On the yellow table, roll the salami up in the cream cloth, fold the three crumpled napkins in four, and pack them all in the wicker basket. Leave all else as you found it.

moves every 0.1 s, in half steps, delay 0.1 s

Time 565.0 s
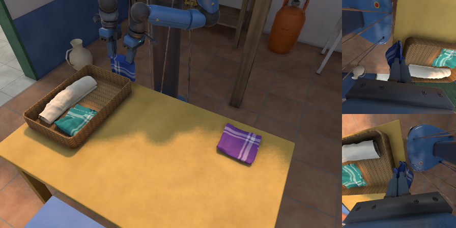C547 R433671502496599490548511587006e422631583 L454671490474597502452489413004e539631522

R472518466504500499500 L472518464505500497500
R475516462507500498500 L475516462505500497500
R477516463507500498500 L477516463505500497500
R477516463505500497500 L479516461505500497500
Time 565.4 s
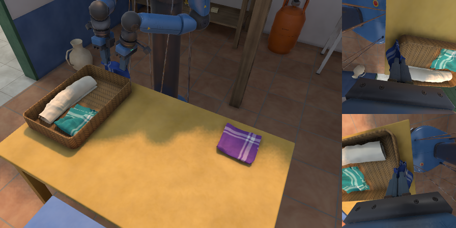C547 R427675494498600495548506588006e425633574 L448675483476597507452494412004e529633518

R477514463505500497500 L479514461505500497500
R479512461505500497500 L479512461505500497500
R481512462505500497500 L479512461505500497500
R481512464506500500500 L481512464505500497500
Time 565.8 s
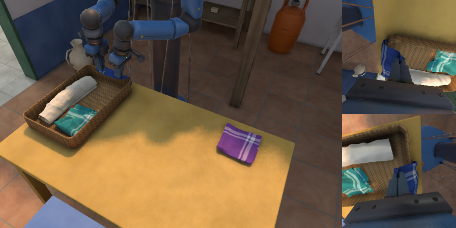C547 R423679485500600499548501588006e425633563 L444679474478597511452499412004e520633512

R480512466506500500500 L482512466505498497500
R482514468505500497500 L483514469505500497500
R485516471505500497500 L485516471505500497500
R484518473505500497500 L486518474505500497500
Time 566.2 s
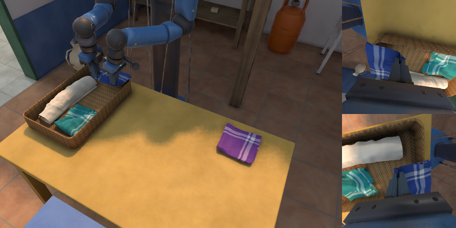C547 R418682478502600503548496588006e424633554 L440682467480597515452504412004e513633506

R486520476505500497500 L486518476505500497500
R487520478505500497500 L488520476505500497500
R489522479505500497500 L489522479505500495500
R491524481505500497500 L491524481
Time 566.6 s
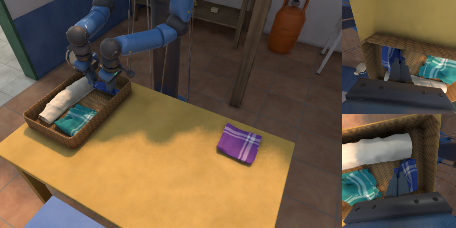C547 R415686472505600508548491588006e423631546 L437687461483597520452509413004e507631501

R490524483504500499500 L491524481503498497500
R490526483504500499500 L490526483505498497500
R490528485505500497500 L492528483505500497500
R491524485503500497500 L493524486
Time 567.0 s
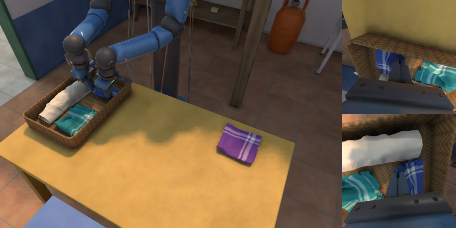C547 R413692468506599512547487587006e422630540 L434693457485596523453514413004e502630496

R494518490502500499500 L494518490502500499500
R497510495 L497510495502500499500
R500502500502500501500
hold
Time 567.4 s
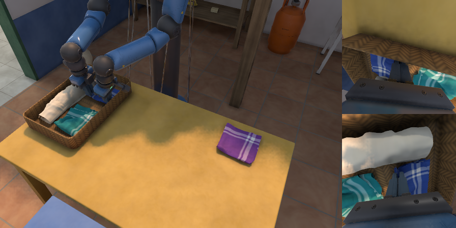C547 R412696466508599513547485587006e421629537 L433696455486596525453516413004e500629494

hold
hold
hold
L501500498
hold
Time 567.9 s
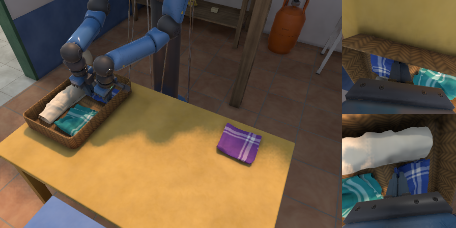C547 R412696467507599514547484587006e421629537 L433696455486596525453516413004e500629494

hold
hold
R500504500500500500515 L501504498500500500516
R499506498 L501506498
R499504498 L501504498
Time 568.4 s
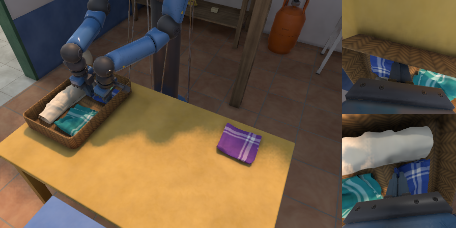C547 R412697466508599514547484587012e421629537 L433697455486596525453516413004e500629494

hold
R500498500 L498498499
R499494498 L497494497
R496488493 L496488493
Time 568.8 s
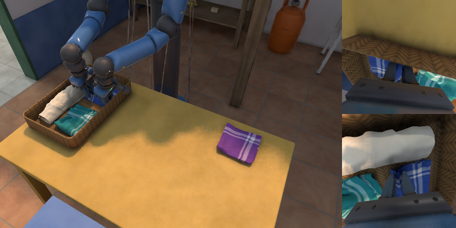C547 R412696466507599514547484587021e421629536 L433697454486596525453516413020e499629493

R493482488 L493482488
R492474483 L492472483
R490462483 L492462483
R491446485 L491446485
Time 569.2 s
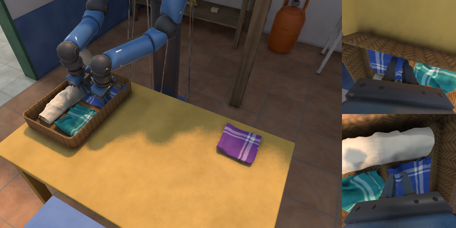C547 R410690463508599514547484587021e420628533 L431691451486596525453516413020e498628491

R494434490 L492434490
R497432495 L497432497
R500440500 L500440500
R500464500 L500464500
